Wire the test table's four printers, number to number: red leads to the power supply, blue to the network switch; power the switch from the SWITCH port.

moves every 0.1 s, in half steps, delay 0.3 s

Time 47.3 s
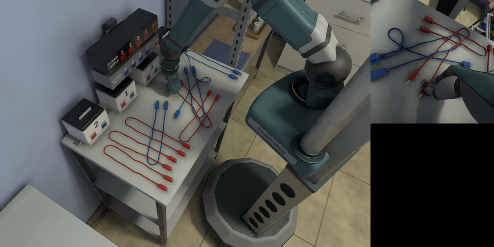C555 R496705439464578552541563434000t544557612i520546620m505540564e544572411

R498496501
R497486500500498500500
R492476493501486502500
R488472487501476502500
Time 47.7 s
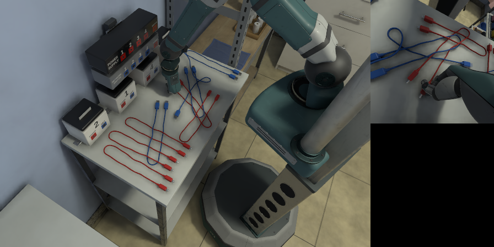C555 R496705439464578552541563434000t545556612i520545619m505540564e543572411

R486480488501476502500
R490490490500482500500
hold
R499498498
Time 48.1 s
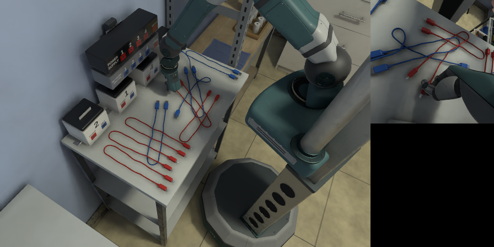C555 R495701438459577549546563438000t545556612i520546620m505540564e545569410

R500500500500500500500
hold
R497500500500498500500
R492496499500492500500
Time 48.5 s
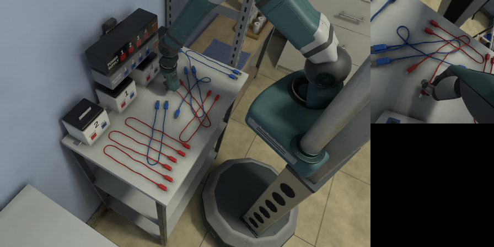C555 R493700437456577546551564442000t545556612i520546620m505540564e545568409

R482494496501486502500
R466494498501478502500
R454494499501474502500
R456496505501480502500
R465500510500490500500
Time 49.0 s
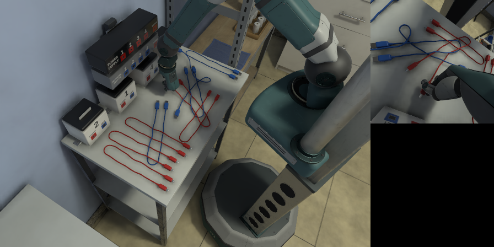C555 R491699436453577544554564445000t545556612i520546620m505540564e545568408

R478500511500496500500
R489502505
R497500502
hold
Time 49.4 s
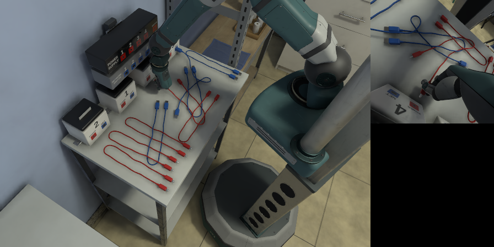C555 R482699436447576538561565454000t545556612i520546620m505540564e543572408

hold
R494500505
R488500507
R487500509
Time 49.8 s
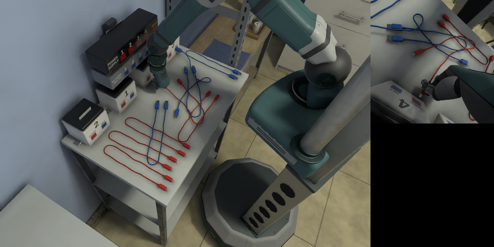C555 R481699437447576537561565454000t545556612i520546620m505540564e542572408

R489500508
R489500508
R488500507
R487502509
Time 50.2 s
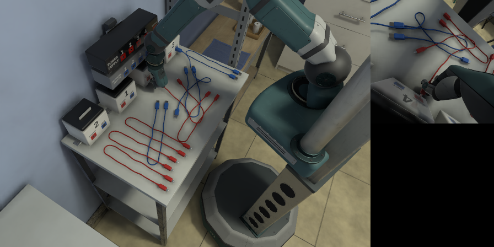C555 R479699439447576537561565454000t545556612i520546620m505540564e541574409

R484502512
R482504513
R481504511
R481506514
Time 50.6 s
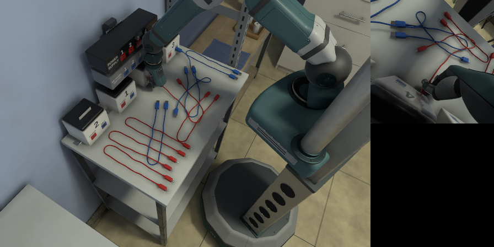C555 R478699439448576537561564454000t545558611i521548620m505540564e541575409

R478506514501498502500
R479504513
R481502511
hold
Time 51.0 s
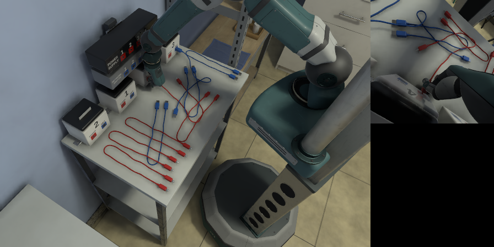C555 R476699440448577538561564453000t544560610i521551621m505540564e540576410

hold
R492502506
R498500501
R500500500
hold
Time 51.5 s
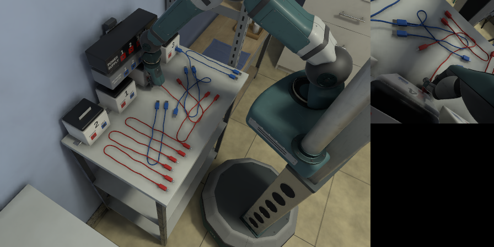C555 R476699440448577538561564453000t544562609i521552622m505540564e540577410

hold
hold
hold
R492500506500502500500
R484502509
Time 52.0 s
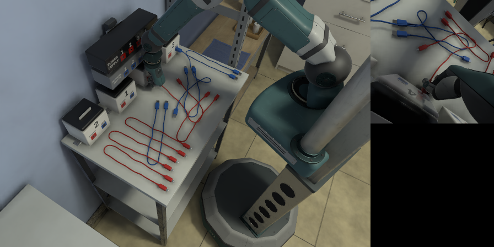C555 R476699440447576537561565454000t544560610i521551622m505540564e540576409

R481502511
R479502513501500502500
R476506515
R473508517
R478506514
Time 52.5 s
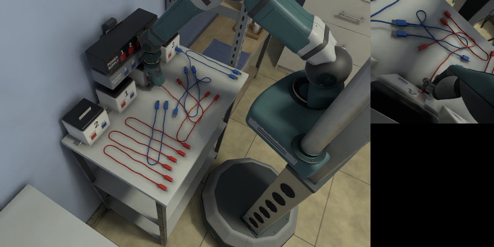C555 R476699440448577538561564453000t544561609i521552622m505540564e540577410

R479504513
hold
hold
R492504506
